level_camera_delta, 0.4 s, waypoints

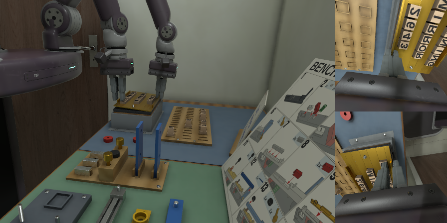R -149 196 759, 5 100 1, -99 4 13, 13. L -19 209 861, -9 100 3, -99 -9 13, 4. Base. Camera 292, 2 30 95, 100 -5 0

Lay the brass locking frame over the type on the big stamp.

R499486498500501499500 L500499500499500498496 B500500500
